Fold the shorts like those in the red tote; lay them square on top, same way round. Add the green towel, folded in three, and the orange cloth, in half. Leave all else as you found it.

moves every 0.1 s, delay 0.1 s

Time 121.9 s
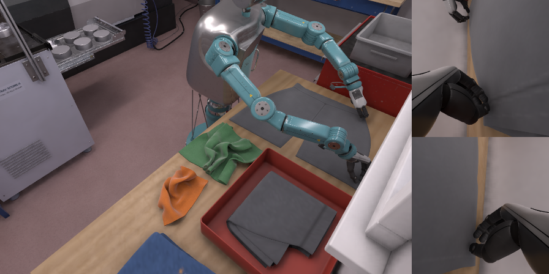C548 R649714385516584448597495522009t515538623i521561624m504562624e557669439 L692714480554584494504505600003t516459621i521442623m504439624e641655571

Rt502517493i500488496m500494498 Lt501488495i500509497m500505498
Rt502516492i499488495m500494498 Lt502484493i499513495m500506498
Rt502515493i499487495m500494498 Lt502485493i499513495m500506498
Lt502486494i499513495
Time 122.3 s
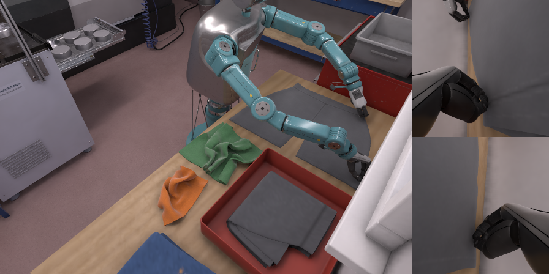C548 R650714386516584448597496522000t515549619i520557623m504556622e558670439 L693714480554584494504505600000t516452619i520444623m504445622e641655571

R500501499t500488505i501504502m500503503 Lt503486493i500514494m500504499
Rt500487505i501501502m500502503 Lt500511505i501499502m500497503
Ri501500501m500501502 Lt501504502i500501500m500497502
Rt500499501i500501500 Lt500511504i500498501m500497502
Rt502512496i500495498m500496498 Lt500502501i500501500
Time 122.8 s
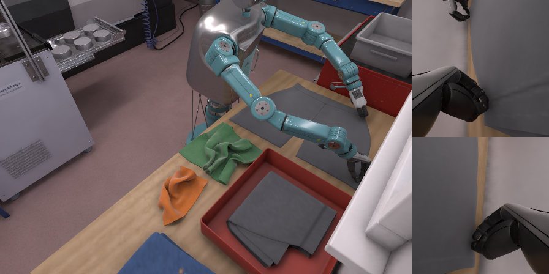C548 R649714386516584448597495522003t515539624i521557625m504557625e558669439 L692714481555584494504505600000t515457622i521444625m504444624e641655571

Rt502519493i499491496m500495497 Lt501494498i500505498m500502499
Rt501512495i500493498m500496498 Lt502484494i500509496m500505498
Rt501505498i500496499m500499500 Lt501488495i500507497m500504498
Rt502512495i500491497m500497499 Lt502484493i499512495m500505498
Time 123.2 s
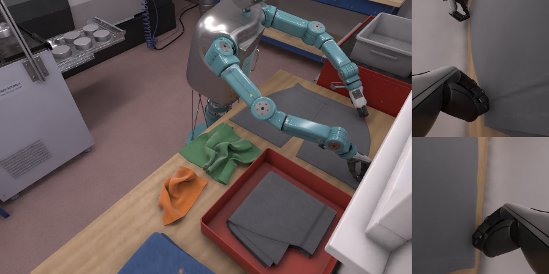C548 R650714386516584448597495522000t515547621i521556624m504554623e558669439 L692714480555584494504505600000t516455622i521445624m504445623e641655571

Rt503519491i499486494m500495498 Lt503481491i499515494m501505498
Rt503519490i499485493m500494497 Lt503481491
Rt503519490 Lt500506504i500501502m500500503
Rt500492504i500501501m500501502 Lt500505504i499502501m500501502
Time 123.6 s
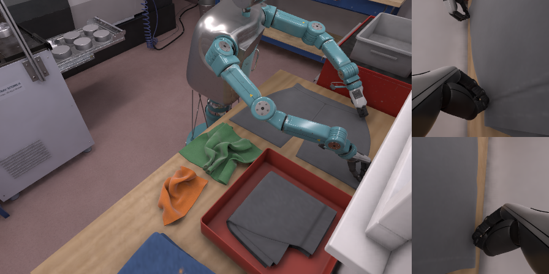C548 R650714385516584447597495522000t515550620i522556624m504552623e558669439 L693714480555584494504505600000t515451621i522445624m505448623e641655571

Rt500494504i499499501m501499502 Lt500503503i499503501m500502502
Rm501498502 Lt500497500i500506499m500505500
Rt500501501i500497500m500496500 Li500506499
Rt500503500i500496500m500495500 Lt501495499m500502499
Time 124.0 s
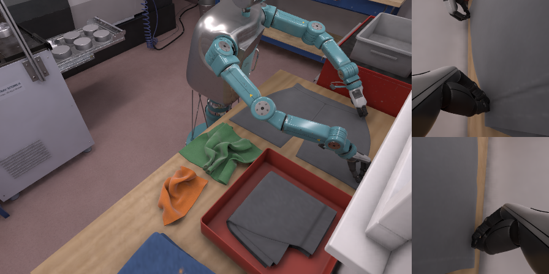C548 R649714386516584448597495522000t515544624i521556625m504551626e558669439 L692714480555584494504505600000t515457625i521447626m504450626e641655571

Ri500496500 Lt502484494i499512495m500505497
Ri500495500 Lt503473488i498519491m501509495
Ri500494499m500497499 Lt504469485i497522489m501510494
Ri500493498
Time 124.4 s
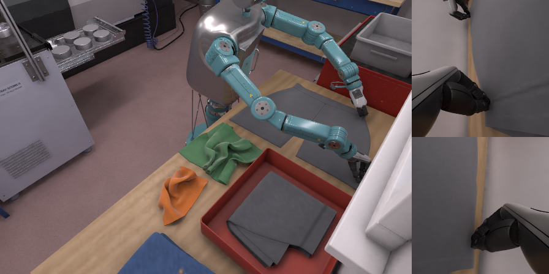C548 R650713386516584448597495522000t515544625i521554626m504549626e558669439 L692714480555584494504505600000t514454624i521448626m505451625e641655571

Rt501509497i499492497m500495498
Rt502520492i498485494m501492496
Rt504530485i498479490m501489493 L501504501
Rt504530485
R501501500500500500500 L501501500500500500500
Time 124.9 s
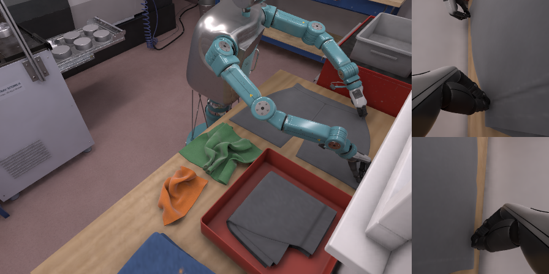C548 R650714386516584448597495522000t515546624i520553626m505547626e558669439 L692714480555584494504505600000t515453624i522448626m506451625e641655571

Ri499478489
hold
R500501499 L500501500i497521490
hold
hold
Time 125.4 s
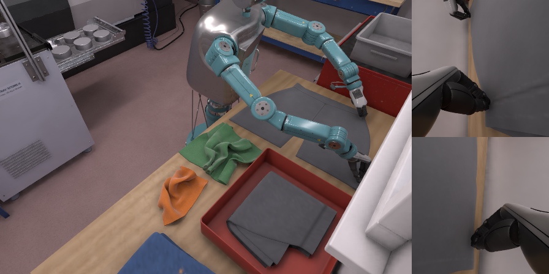C548 R650714386516584448597495522000t516546624i521552626m507546625e558669439 L692713480555584494504505600000t515453624i522448626m506451625e642655571

hold
hold
hold
hold
hold
hold
hold
hold
hold
hold
hold
hold
Ri498479490
hold
hold
hold
hold
hold
hold
hold
hold
hold
hold
hold
hold
hold
hold
hold
hold
hold
Rm498491495
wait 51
R500501500 L500500500
R500496500t503524488i498482491m499493495 L500495500t503476488i497518491m499508495
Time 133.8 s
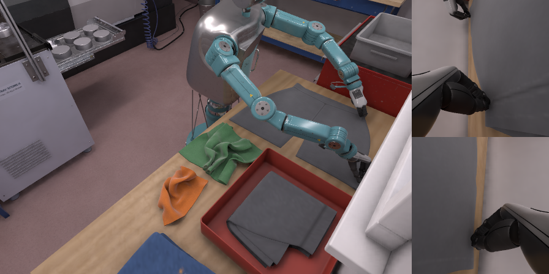C548 R650713386516584448597495522000t515546624i522552626m505546625e558669439 L692713480555584494504505600000t515453624i522448626m506451625e642655571

R500491500501501500500t501512494i499489495m499498497 L501490499500499501500t502488494i498510495m499504497
R500490500503505500500t501494499i500505500m500510500 L501490499499495503500t500507500i499497499m498492501
R500494500506509499500t501494501i500499500m501507502 L501494500498491506500t500506501i499499500m499497501
R500497499508511499500t500490501i500504499m500509501 L501498501497489508500t500511501i500494500m499492501
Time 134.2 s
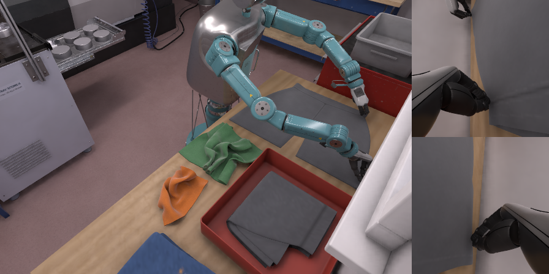C548 R650711386515585449598495519000t515546623i522554626m504547624e557669438 L693711480553585495501506600000t515454624i522447626m505449625e642653571

R498498499509512499500t500494501i499501499m500505501 L501498501497489508500t501505501i499498500m500498500
R497498499509512499500t500491500i500507499m500509500 L501499502497489508500t501508500i499493500m500493500
R496499500508512499500t500497500i500502500m500503500 L501498502497488508500t500502500i500499500m500499500
R496499500508512499500t500493500i500506500m500506500 L502499503497488508500t500506500i500494500m500494500
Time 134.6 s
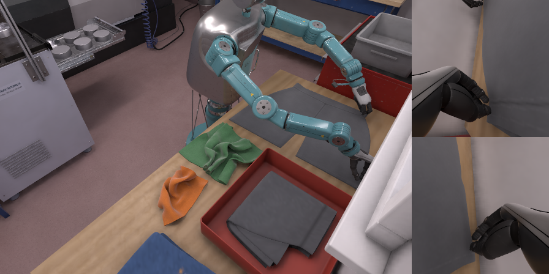C548 R649710386508590458600492502005t515537624i521557625m504557625e559667439 L693710481543590499484509598005t515463625i521443626m504443626e641653570

R495499499508512499500t500497500i500503500m500502500 L502499503498488508500t500502500i500499500m500499500
R495499499509512499500t500492500i500508500m500508500 L501499504498488508500t500507500i500493500m500493500
R495499499509512499500t500498500i500503500m500502500 L501499504497488508500t500501500i500499500m500499500
R495499499508512499500t500493500i500507500m500507500 L502499504497489508500t500506500i500494500m500494500
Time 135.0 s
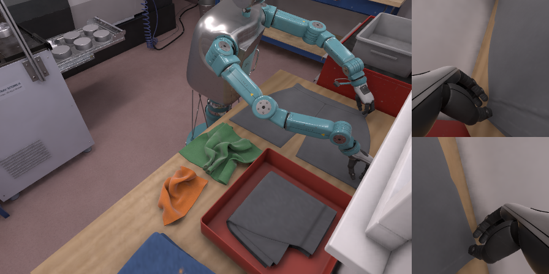C548 R646710386503595468598491484016t515531624i521562625m504562625e559667438 L693710482532595503466509594014t515468625i521439626m504439626e641653568

R495499499508512499500t500497500i500502500m500502500 L502499504497489508500t500501500i500499500m500499500
R495500499508512499500t500492500i500507500m500508500 L501499503497489508500t500507500i500494500m500493500
R496500500509512499500t500498500i500502500m500502500 L501500503498488508500t500501500i500499500m500499500
R497500499509512499500t500493500i500507500m500507500 L501500503498488508500t500506500i500494500m500494500
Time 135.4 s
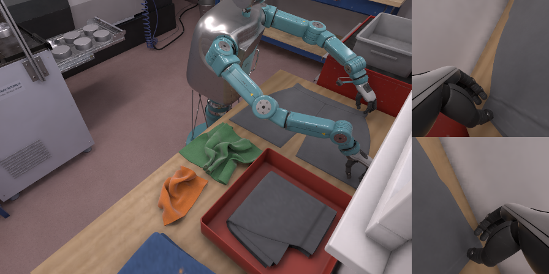C548 R644710386501598479594492466028t515525624i521568625m504568625e559667438 L693709484520598503450508586023t515472625i521434626m504434626e641653568

R497500499508512499500t500498500i500502500m500502500 L502500503497488508500t500501500i500499500m500499500
R497499499508511499500t500492500i500507500m500507500 L502500502497489508500t500507500i500494500m500494500
R498500499508511500500t501498500i500502500m500502500 L501501501498489507500t500501500i500499500m500499500
R499502499505507500500t501493500i500507500m500507500 L500501500499493505500t500506500i500494500m500494500
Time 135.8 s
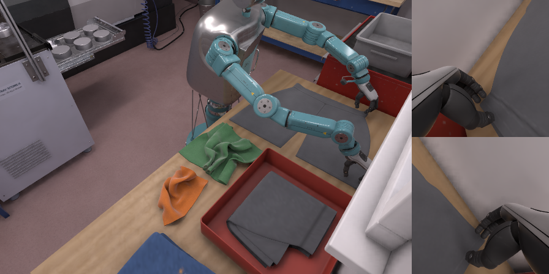C548 R643710386500600492586496449038t515520624i521574625m504574625e560665439 L693709485508600502435503576031t515476625i521430626m504430626e640653566

R500504500t500498500i500502500m500502500 L501503500t500501500i500499500m500499500
R500507500t500493500i500507500m500507500 L501506501t500506500i500494500m500494500
R500508500 L500507500t500510500i500491500m500491500
R500506500
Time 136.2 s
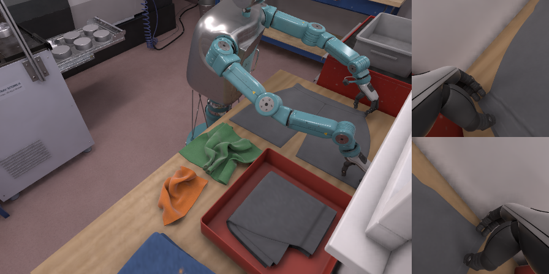C548 R643711386500600496583498444049t515515624i521579625m504579625e562664440 L693711485503600502431501572040t515480625i521426626m504425626e639653564

hold
Rt500499500
hold
hold
hold
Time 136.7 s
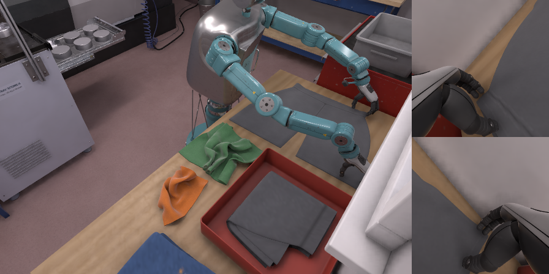C548 R643713386500600496583498444058t515510624i521583625m504583625e562664440 L693712485503600502431501572058t515490625i521417626m504417626e638654564

hold
hold
L501500500
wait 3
R500501500 L499502500
R501503500 L498504500
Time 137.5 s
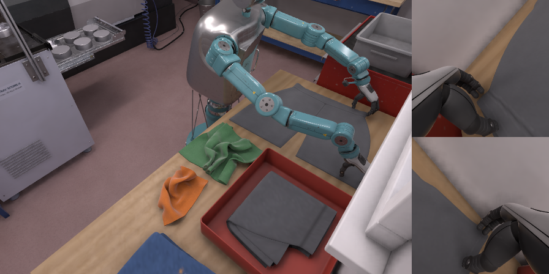C548 R643713386500600496583498444058t515510624i521583625m504583625e562664440 L694712485503600502431501572058t515490625i521417626m504417626e638654564

R501504500 L498505500
R501503500 L498506500
R501504499 L498506500e501499501
R501504499 L499505500e500499500
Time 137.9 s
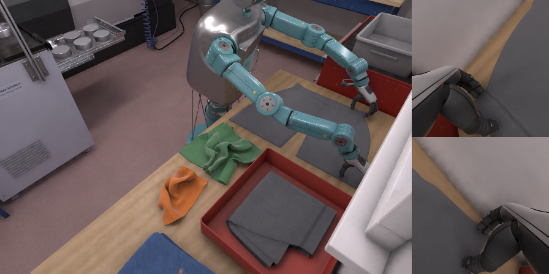C548 R643714386500600496583498444058t515510624i521583625m504583625e563664440 L693714485503600502431501572057t514490625i521417626m504417626e638655564

R500504500
L500503499t501501500
hold
Lt502501500
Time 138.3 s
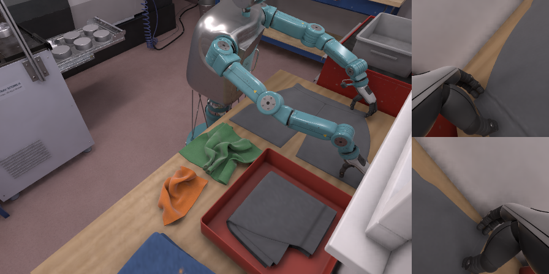C548 R643714386500600496583498444059t515510624i521583625m504583625e563663441 L693714485503600502431501572058t514490624i521417626m504417626e638654564

L500503500
Rt501504500i500498500m500499500 L499503500t501497500i500501500m500502500
R499504500t501510500i500494500m501497500 L499503501t501491499i500505499m500504499
R498504501t501520498i499488499m501494499 L498503501499500499500t502482498i499512499m500507499
R498504501t502529494i499482497m500490498 L499503501t503471495i499518497m500510498
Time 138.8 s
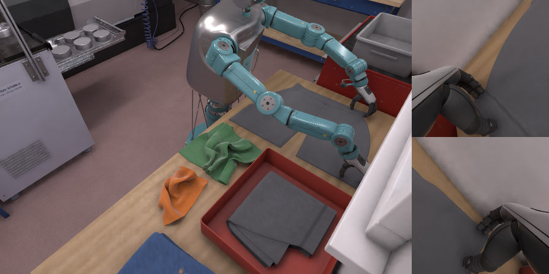C548 R643714386499600496583498444052t515513624i521580625m504582625e563663441 L692714486503600502431501572051t514486624i521420625m504419625e638654564

R498504501t502529493i499481497m500488498 L499503502t503472494i499518497m500511498
R498503500500500499500t501518496i500487498m500490499 L499502502t502483496i500512498m500510498
R497502501t500503501i500495500 L499501502t500495499i500505500m500505500
R497502501t499495503i500500501m500497501 L499500502t499509503i501496501m500499501
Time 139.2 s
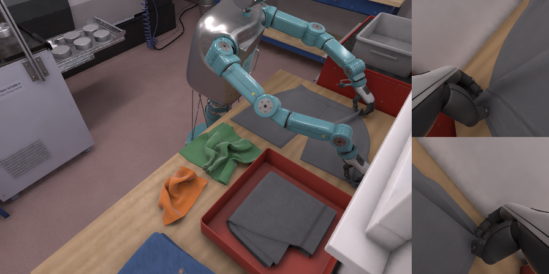C548 R642714387500600496583498444010t517541619i520562623m504569623e561666440 L691715486504600501431502572010t517459619i520438623m504432623e640654567

R497502501t499493503m500499501 L499501502t498517505i501491502m500496502
R497503501t499490503i500505501m500502501 L498501502t499518504i501490502m500495501
R497503501500500500500t499488502i501507501m500503501 L498501502t499514503i500494502m500499501
R497503501t499488502i501507501 L498502502500500500500t500511502i500497501
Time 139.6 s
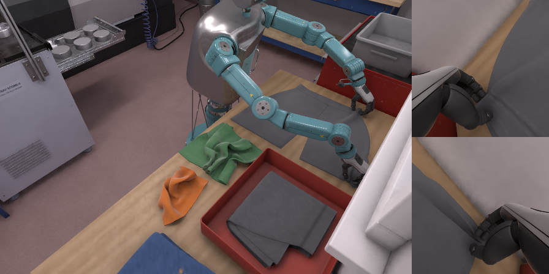C548 R641714387501600496583497444018t516534622i521565624m504569624e559668439 L691714487504600501431502572029t515473623i521429625m504428625e641654568

R497503501i501504501m500500501 L498503502499500500500t500501501i499500500m500499500
R497503501499500500500t500493502m500499501 L498503502t501493499i500504499m500501499
R497504501t500497502i500502501m500500501 Lt501487497i500508498m500503499
Rt501505500i499498500m500499500 Lt502483496i500511498m500505499
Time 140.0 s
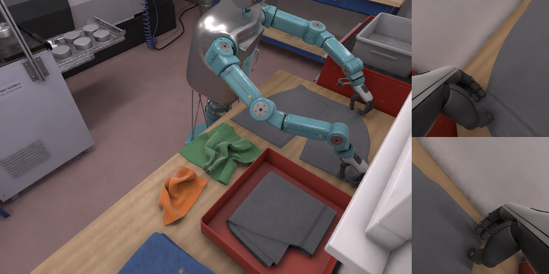C548 R640714388502600495583496444029t515526624i522570625m504570626e557670438 L690714488504600500431503572029t515473624i521429625m504428625e642654570

Rt501510498i499494499m500497499
Rt501508498 L500502500t501494499i500505499
Rt500504499i500497499 Lt500501501i500501500
Rt500499501 Lt499504502i500499501m500500501
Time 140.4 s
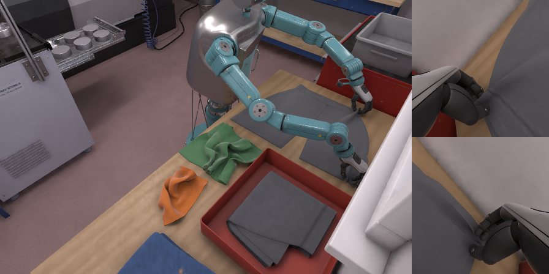C548 R640714388502600495583496444018t516534623i521566625m504568625e556670438 L690714488505600500431503572010t517460621i521437624m504433624e642654571

Rt500497501i500501500 Lt499505502
Rt500496501i500502501m500501500 Lt499505502i500498501
Lm500501500
Lt500504501
Rt500496501
Rt500498501
R499504500t500502500i500497499m500498500 Lt500504501
Rt500504499i500496499m500497500 Lt500505501m500501500
Rt501512497i500491498m500495499 L500503500t500506501m500502500
